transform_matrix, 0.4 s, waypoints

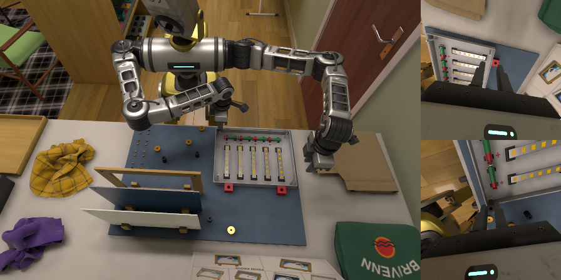R 231 137 899, 0 0 -100, 100 -6 0, 16. L 460 419 994, 0 0 -100, 100 -6 0, 26. Base. Camera 807 95 1726, -52 0 -86, 0 100 0
right matrix: 0.056 0.998 0.002 0.231 0.998 -0.056 -0.002 0.137 -0.002 0.002 -1.000 0.899; gripper: 0.016
left matrix: 0.060 0.998 -0.001 0.460 0.998 -0.060 0.000 0.419 0.000 -0.001 -1.000 0.994; gripper: 0.026
base: 0.000 0.000 0.000

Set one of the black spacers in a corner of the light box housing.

right matrix: 0.056 0.998 0.002 0.231 0.998 -0.056 -0.002 0.137 -0.002 0.002 -1.000 0.894; gripper: 0.000
left matrix: 0.059 0.998 -0.001 0.460 0.998 -0.059 0.000 0.419 0.000 -0.001 -1.000 0.993
